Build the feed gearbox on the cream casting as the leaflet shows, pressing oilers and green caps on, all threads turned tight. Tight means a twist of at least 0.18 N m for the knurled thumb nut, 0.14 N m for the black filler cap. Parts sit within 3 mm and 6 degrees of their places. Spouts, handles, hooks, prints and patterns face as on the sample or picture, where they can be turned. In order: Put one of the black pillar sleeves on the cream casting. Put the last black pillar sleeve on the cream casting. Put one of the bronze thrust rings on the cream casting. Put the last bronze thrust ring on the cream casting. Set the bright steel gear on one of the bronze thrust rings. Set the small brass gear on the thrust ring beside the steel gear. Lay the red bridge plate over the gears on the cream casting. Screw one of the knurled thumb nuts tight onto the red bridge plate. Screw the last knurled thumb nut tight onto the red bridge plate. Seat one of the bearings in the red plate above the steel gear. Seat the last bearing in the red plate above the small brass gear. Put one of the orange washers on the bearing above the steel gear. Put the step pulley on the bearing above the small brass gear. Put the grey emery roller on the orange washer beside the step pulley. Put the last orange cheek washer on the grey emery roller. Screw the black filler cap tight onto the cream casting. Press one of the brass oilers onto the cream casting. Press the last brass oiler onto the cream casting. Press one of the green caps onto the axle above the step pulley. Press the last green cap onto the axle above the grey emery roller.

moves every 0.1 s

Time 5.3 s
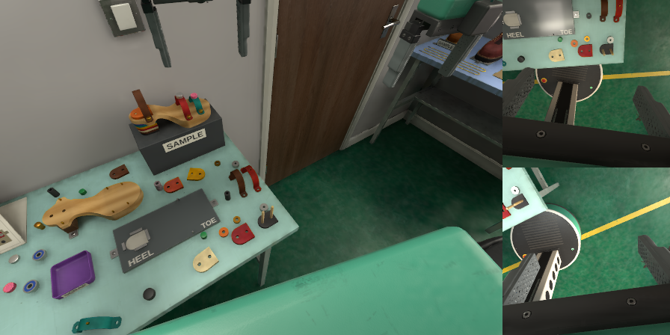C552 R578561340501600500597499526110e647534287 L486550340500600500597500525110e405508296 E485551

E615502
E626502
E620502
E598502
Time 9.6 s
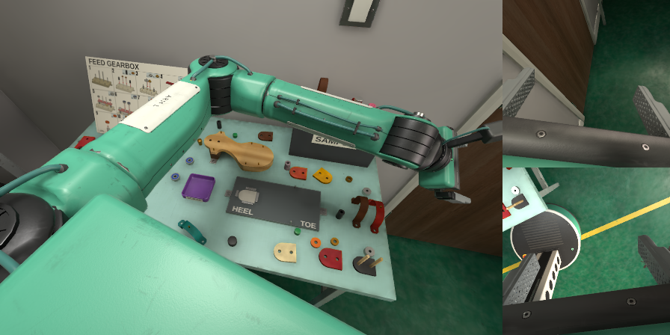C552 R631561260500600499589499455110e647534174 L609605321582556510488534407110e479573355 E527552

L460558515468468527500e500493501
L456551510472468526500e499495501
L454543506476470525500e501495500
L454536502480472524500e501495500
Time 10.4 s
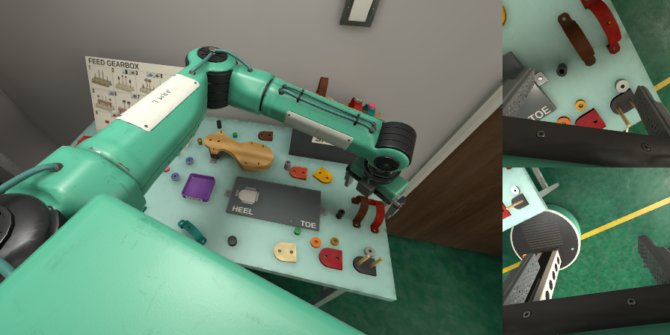C552 R631560259500600499589499455110e647534174 L573637323517598505560494420110e478569356 E527552

L471508496494485514500e500499500
L477505496495488511500e500499500
L482503496496492509500
L488501498498495506500
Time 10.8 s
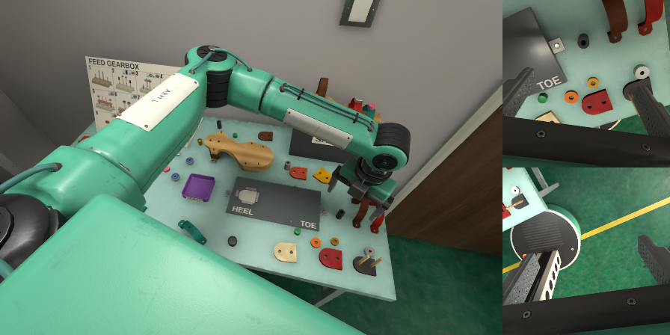C552 R631560259500600499589499455110e647534174 L564639322501600500573499431110e478569356 E527552

L494500498499497503500
L497500499
hold
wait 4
L498498499
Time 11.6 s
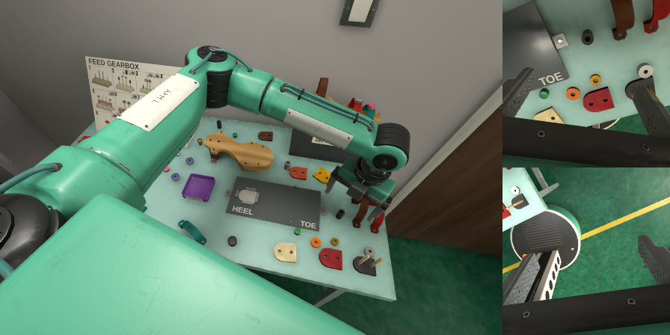C552 R631560259500600499589499455110e647534174 L563639322500600500574500432110e478569356 E527552

hold
hold
hold
R502492508 L488499511499504501460
R507484518e502487519 L477500523498508502460
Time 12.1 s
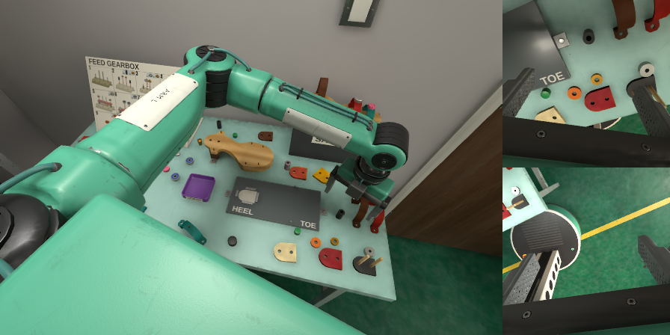C552 R632559261500600499589499454110e647532175 L561639324499600499572500431099e475569357 E527552

R510478527e503485528 L468500533498510502460
R513475532e501480531 L464501538497512503467
R515474531e498476530 L462500540497513504500
R513476527e496477527 L461500540497513504500
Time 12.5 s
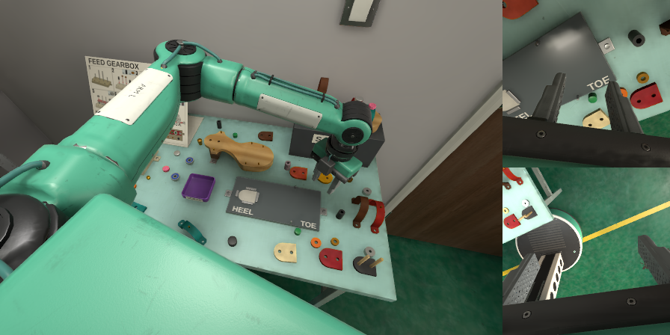C552 R639549273500600499589499454110e648524186 L547640339494600496559500419045e460567360 E527552

R510482520e496482521 L461500539498513504500
R506487514 L461500540498514504500
R502493506 L462500540498514504500
R500497501 L461500541499513505500e477494501
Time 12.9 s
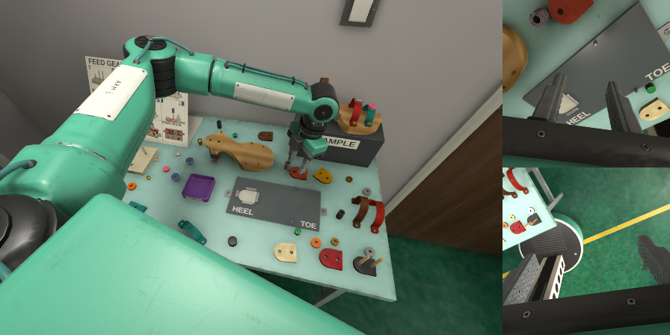C552 R642544280500600499589499454110e646518193 L531640357487599494541500409045e446566362 E527552

Re500499502 L461500541499513505500e479493500
L462499540499513505500e479496499
L461500541499514505500e483495499
L461502540499514505500
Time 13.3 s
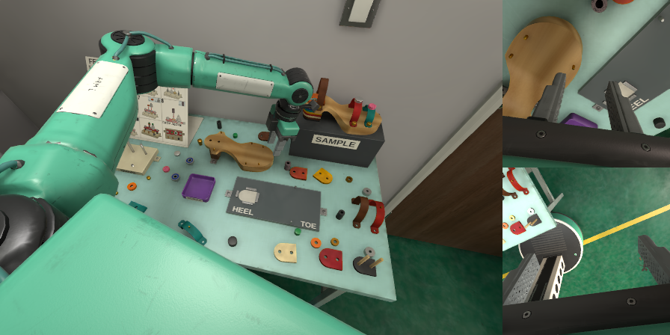C552 R642544280501600499589499454110e647519193 L515641375479598495522500402045e437564361 E527552

L462499542500513504500
L462500541500513505500
L462500541500513505500
L462500541501514505500e492495499
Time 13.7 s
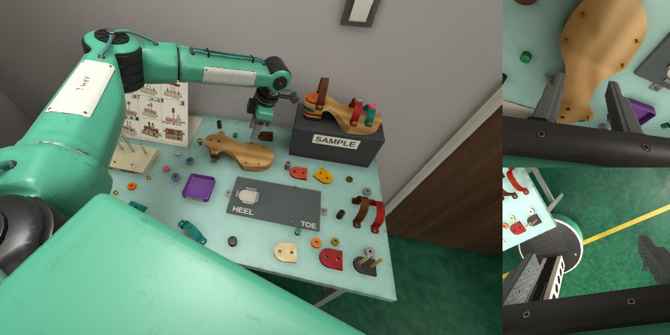C552 R643544280501600499589499454110e647518193 L501641391473596498505500400045e430563361 E527552

L462500541501514505500
L462499542501513505500
L462501541501513505500
L462502541502513504500
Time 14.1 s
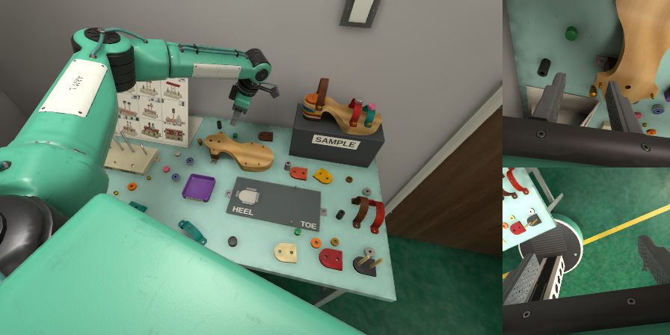C552 R642544280501600499589499454110e647519192 L483642411465594506482500402045e426562360 E527552

L463507541502513504500e499501500
L465513539502513505500
L473521532502511504500
L481529522501507502500
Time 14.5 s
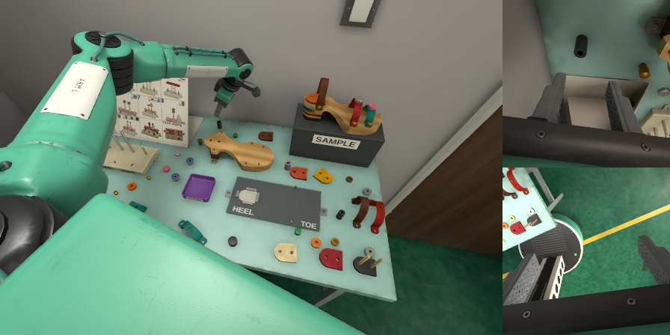C552 R643544280501600499589499454110e647519193 L468648428462591514465500406045e425565360 E527552

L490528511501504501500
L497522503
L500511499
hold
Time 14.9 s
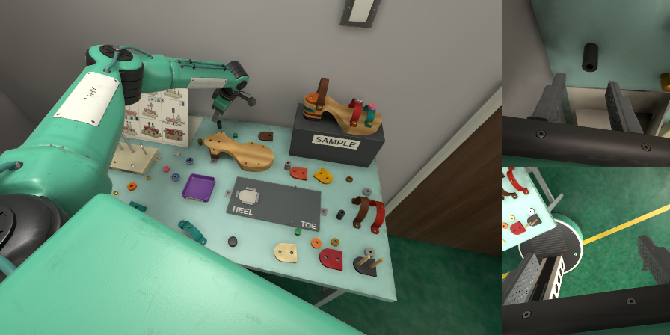C552 R642544280501600499589499454110e647519192 L466657431461591516462500408045e427570359 E527552

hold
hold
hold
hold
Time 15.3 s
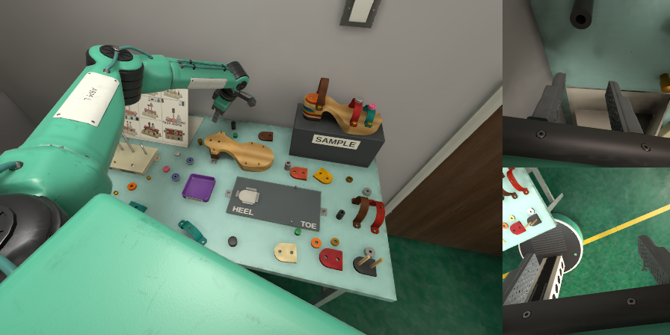C552 R642544280501600499589499454110e647519192 L466657431461591516462500408045e427570360 E527552

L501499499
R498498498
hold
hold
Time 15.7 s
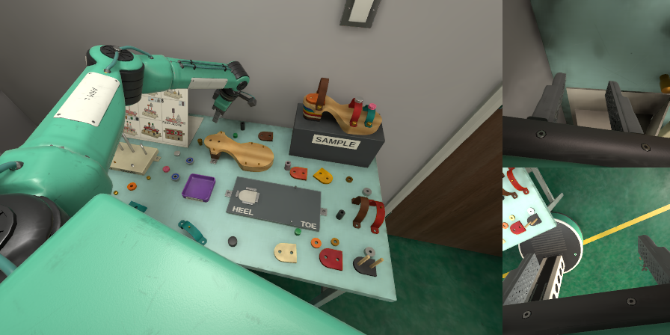C552 R642544279501600499589499454110e647518192 L466657431461591516462500408045e428570360 E527552

hold
L506497498500504500500
L513495498500508500500
L520493498500512500500
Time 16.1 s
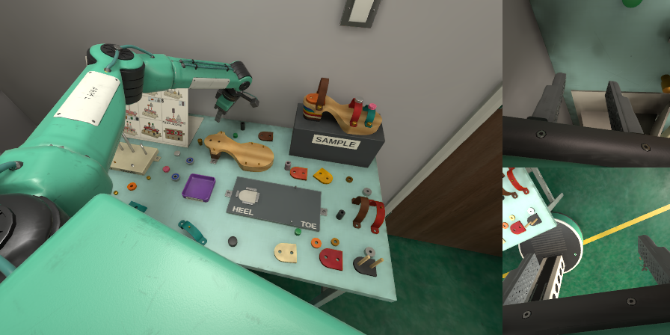C552 R642544279501600499589499454110e647518192 L470656431463591519455500411045e428570360 E527552

L524493497500515500500
L525492497500516500500e509494502
L525492497501516500500e509493502
L525493497501516500500
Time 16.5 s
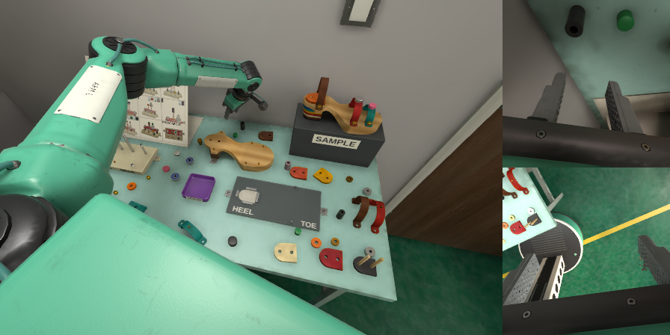C552 R642543279501600499589499454110e646518192 L481653430468591528435500424045e430567360 E527552

L526495497500516500500
L523499497500514500500
L518504498500512500500
L510510499500507500500
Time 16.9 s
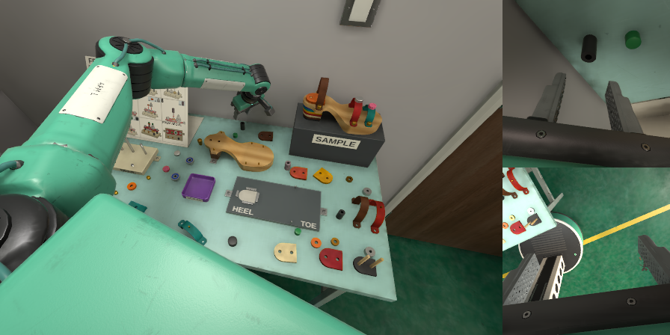C552 R642543280501600499589499454110e646518192 L490654429474591534421500439045e433567361 E527552

R499499499 L503512499
L499509499
L499502499
hold
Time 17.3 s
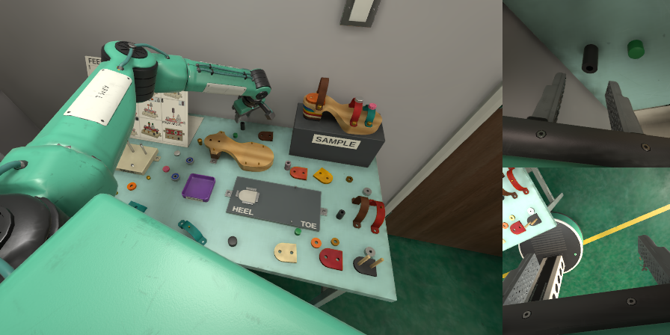C552 R642543279501600499589499454110e647518192 L491657429474591534421500439045e435569361 E527552

hold
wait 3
L498499500
hold
hold
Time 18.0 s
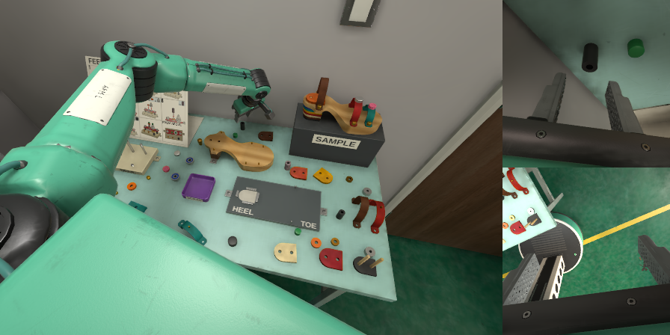C552 R642543279501600499589499454110e646518192 L491657429474591534421500439045e435569361 E527552

hold
L499508498500500500485
L499517497
L499519498
